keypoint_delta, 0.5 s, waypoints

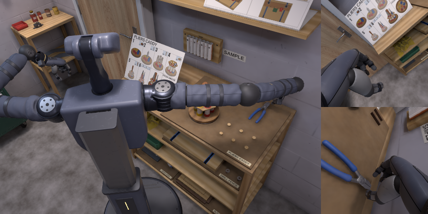R 503 943 946, 19 96 19, -71 0 70, 22, tips 15 21 125, 15 73 125, 6 44 74, -10 40 66, -21 39 60. L -590 751 1037, 0 100 0, -76 0 -65, 20, tips 15 -22 125, 15 -72 125, 6 -44 74, -10 -40 66, -21 -39 59. Base. Camera 1004, -6 70 71, 100 9 0

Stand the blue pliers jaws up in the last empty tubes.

R499523502496500503502500496t500500500i500500500m500500500r500500500l500500500 L500500500504499502497499497t500500500i500500500m500500500r500500500l500500500 B500500500
